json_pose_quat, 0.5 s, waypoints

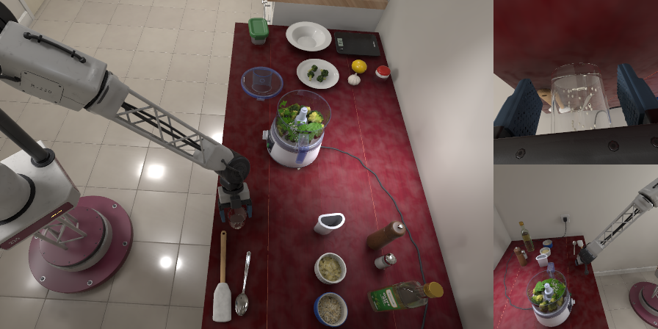R 673 590 29, 46 -27 -85, 51 86 0, 79. Camera 919 361 957, -34 36 -87, 67 74 4
{"arm": {"position": [0.673, 0.590, 0.029], "rotation": [0.267, 0.257, 0.926, -0.072], "gripper": 0.079}}

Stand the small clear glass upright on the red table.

{"arm": {"position": [0.669, 0.592, 0.036], "gripper": 0.094}}
